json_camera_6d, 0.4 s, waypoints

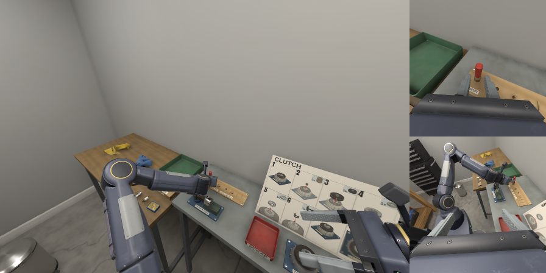R 225 214 299, -73 29 61, 58 -22 79, 110. L 26 242 810, 19 14 97, 97 10 -20, 30. Base. Camera 1554, 0 -89 -46
{"right": {"position": [0.225, 0.214, 0.299], "rotation": [-0.365, -0.931, 0.010, 0.575, -0.217, 0.789], "gripper": 0.110}, "left": {"position": [0.026, 0.242, 0.810], "rotation": [0.129, -0.985, 0.118, 0.974, 0.103, -0.202], "gripper": 0.030}, "base": [0.000, 0.000, 0.000]}

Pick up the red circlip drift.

{"right": {"position": [0.225, 0.214, 0.300], "rotation": [-0.365, -0.931, 0.009, 0.575, -0.218, 0.788], "gripper": 0.110}, "left": {"position": [0.036, 0.230, 0.846], "rotation": [0.129, -0.985, 0.118, 0.974, 0.103, -0.203], "gripper": 0.030}, "base": [0.000, 0.000, 0.000]}
